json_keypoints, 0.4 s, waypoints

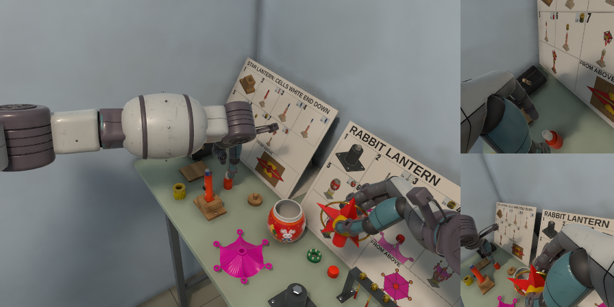R 660 -254 272, -2 71 -71, 100 3 0, 28, tips 22 31 153, 29 80 154, 6 80 154. L 869 123 85, -1 0 -100, -61 -79 0, 26, tips 21 -26 153, 22 -90 155, 9 -54 93. Base. Camera 156 -290 770, 69 39 -61, 49 -87 0
{"right": {"points": [663.3, -338.9, 357.1, 636.6, -254.8, 272.3, 684.3, -253.2, 272.3], "thumb": [21.8, 31.4, 153.1], "index": [29.4, 79.6, 154.4], "middle": [6.0, 79.6, 154.3]}, "left": {"points": [870.0, 123.1, 205.4, 855.2, 104.8, 85.5, 883.5, 141.1, 85.3], "thumb": [21.2, -25.8, 153.4], "index": [22.3, -90.3, 154.6], "middle": [8.8, -54.0, 93.0]}, "base": [0.0, 0.0, 0.000]}

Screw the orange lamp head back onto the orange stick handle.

{"right": {"points": [663.4, -338.9, 357.3, 644.2, -254.6, 272.6, 676.9, -253.5, 272.6], "thumb": [24.1, 55.3, 146.2], "index": [29.1, 63.8, 149.3], "middle": [6.5, 71.5, 151.0]}, "left": {"points": [871.4, 122.6, 145.6, 856.4, 104.1, 25.7, 884.8, 140.6, 25.4], "thumb": [21.3, -25.4, 153.5], "index": [21.9, -90.0, 153.9], "middle": [8.8, -54.1, 93.6]}}
